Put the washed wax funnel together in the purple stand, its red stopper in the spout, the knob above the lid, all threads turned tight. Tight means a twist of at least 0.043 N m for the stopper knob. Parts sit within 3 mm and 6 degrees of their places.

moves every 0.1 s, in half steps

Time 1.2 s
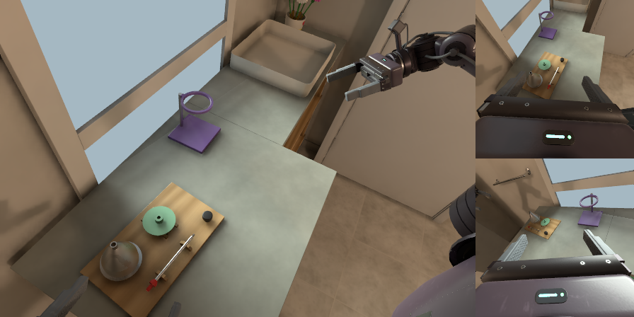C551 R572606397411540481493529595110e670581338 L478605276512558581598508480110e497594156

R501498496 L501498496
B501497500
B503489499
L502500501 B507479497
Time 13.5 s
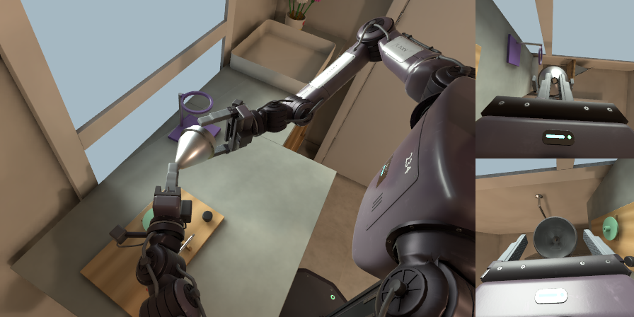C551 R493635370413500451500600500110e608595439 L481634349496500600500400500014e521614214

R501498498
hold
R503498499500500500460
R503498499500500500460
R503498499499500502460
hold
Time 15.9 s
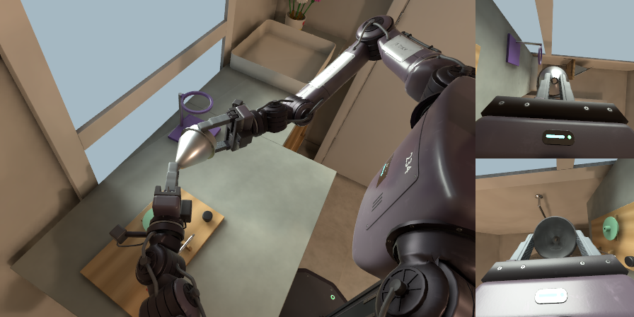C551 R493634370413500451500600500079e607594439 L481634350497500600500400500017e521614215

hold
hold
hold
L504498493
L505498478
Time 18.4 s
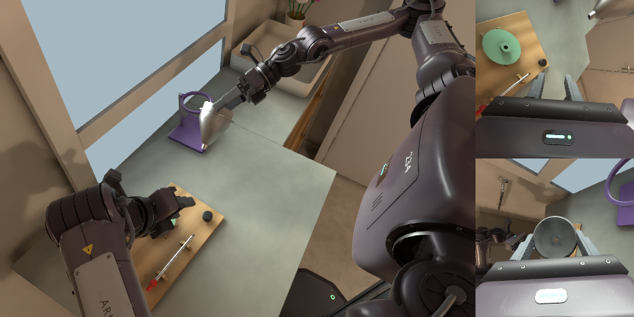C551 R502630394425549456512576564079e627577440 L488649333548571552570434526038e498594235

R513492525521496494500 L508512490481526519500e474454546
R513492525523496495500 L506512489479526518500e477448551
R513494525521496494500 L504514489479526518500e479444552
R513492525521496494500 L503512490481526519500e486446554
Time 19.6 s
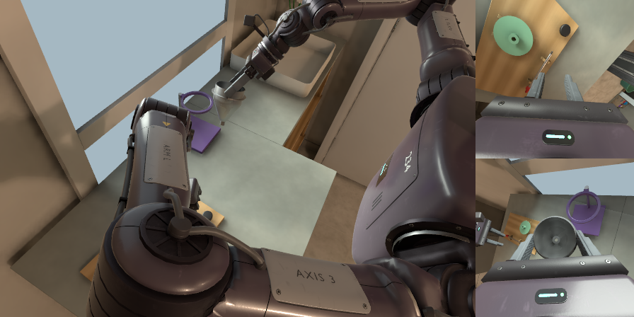C551 R509627412437575480512535593079e627568439 L489657328524597490597476494038e494560269

R511490525521496494500 L499510489481526519500
R511490525521496494500 L499508489480526517500
R511490525523496495500 L499508489482526517500
R513492525523496495500 L499508489481526519500e521482564
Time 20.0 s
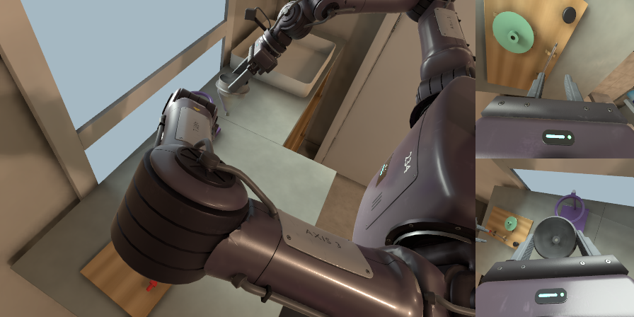C551 R511626417441580489510521597079e626565438 L488659326509596474597485480038e496557281

R513490523521496494500 L499508491481526519500e530476571
R513490523521496494500 L499506491481526519500
R510492520518496495500 L499506491482526517500
R506494513511496497500 L498506493482526517500
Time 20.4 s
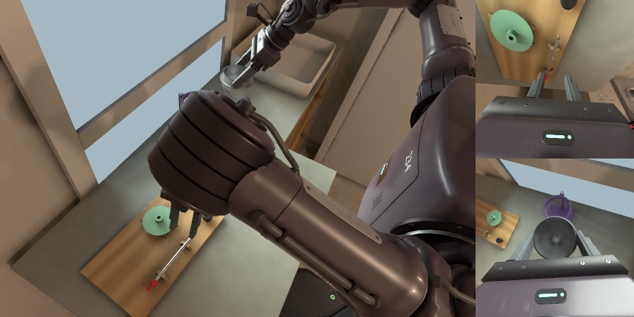C551 R514624423444583500507505600079e626563438 L488661325489591460592495462038e502553294

R504494506507498498500 L498514493482524517500
L498528493482522517500
L498536493487516513500
L499534496
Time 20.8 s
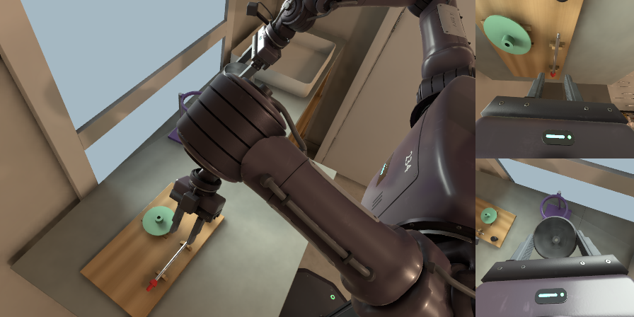C551 R514623425445584503506500600079e625562438 L487667324469582452584500446038e506557305

L501524496
hold
hold
hold
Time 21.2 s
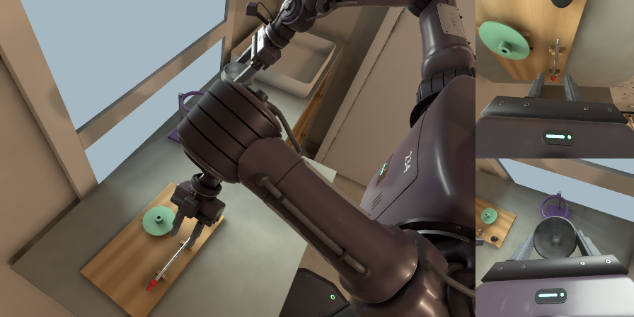C551 R514623425445584503506500600079e625562438 L487670323469582452584500446038e506560306

hold
hold
hold
R500498494 L499500496
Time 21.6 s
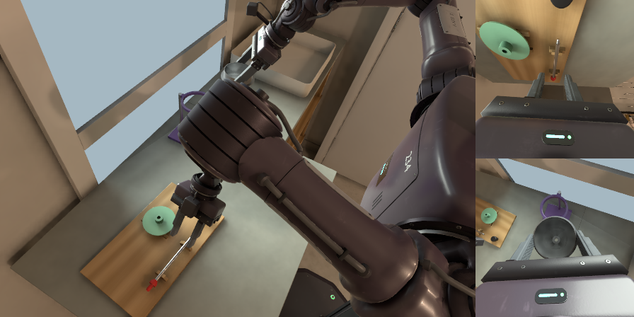C551 R514624425445584503506500600079e625562438 L487670324469582452584500446038e506559306

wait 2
R501496496
hold
R497496497 L501500496
R482496498 L500506494
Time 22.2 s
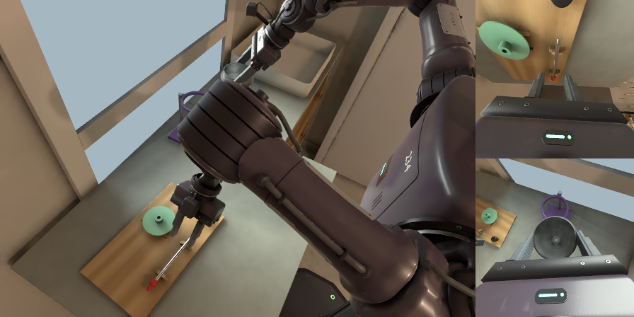C551 R514623425445584503506500600079e625562438 L487670323469582452584500446038e506560306

R463496498 L498512493
R435496500 L497520491
R411498503 L497528491
R402504504502502501500e401474480 L495534488500502500500
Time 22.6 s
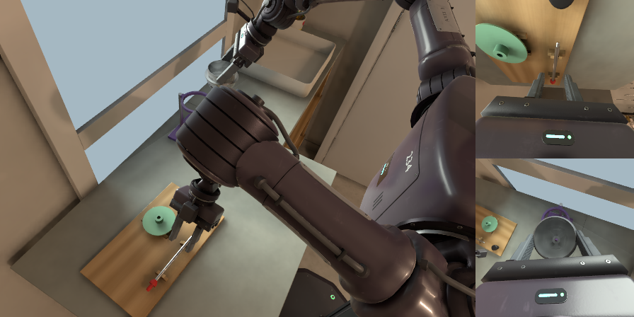C551 R503623426445584503506500600079e611558436 L486674322469582452584500446038e505563306

R410516504e408484479 L497532489
R443546500 L499528491
R477574499 L500524494
R497586501 L503518497
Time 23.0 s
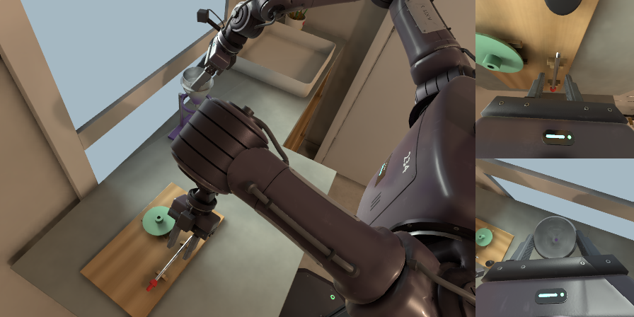C551 R486634426446584504507500600079e597558434 L485682320468582452583500445038e505567308

R504580499 L503514497
R505560497 L501510496
R503540497 L499506496
R501522496
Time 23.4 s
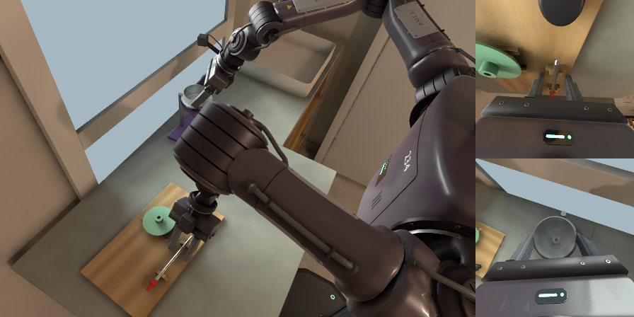C551 R486648427445584504507500600079e595564435 L485684321468582452583500445038e504569308

R501510496
R503502499
R503500499
hold
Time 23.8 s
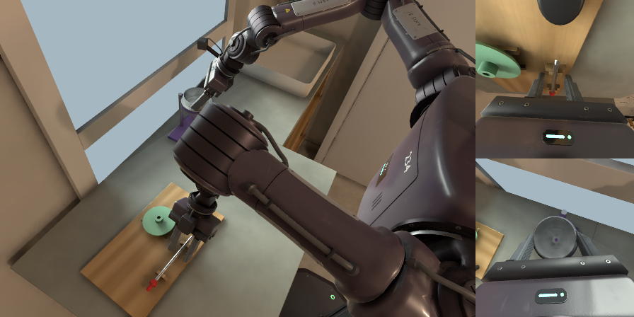C551 R486649427445584504507500600079e595565435 L485684320468582452583500445038e504569308

hold
L499500496
R503500497500500500520 L496500492500500500462
hold
L499500496
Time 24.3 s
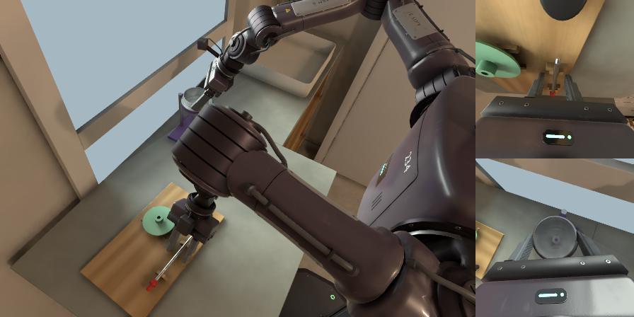C551 R486650427445584504507500600090e595565435 L485684320468582452583500445033e504569308

R501500498
hold
hold
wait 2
R501496496 L501496498
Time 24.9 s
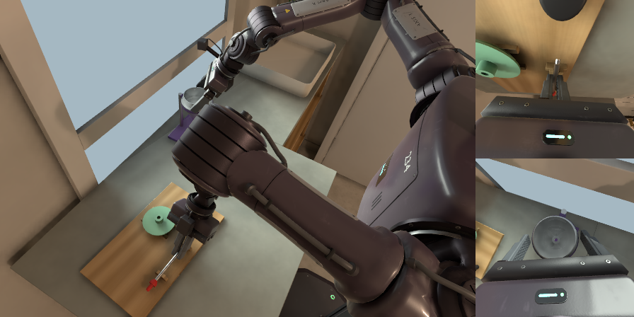C551 R486650427445584504507500600099e595565435 L485684320468582452583500445007e504569308

R503484497 L501486498
R505468497500500500497 L502472501502500501500
R512450495500500506500 L501452515509498499500
R516440495502500513500 L504436533516494497500
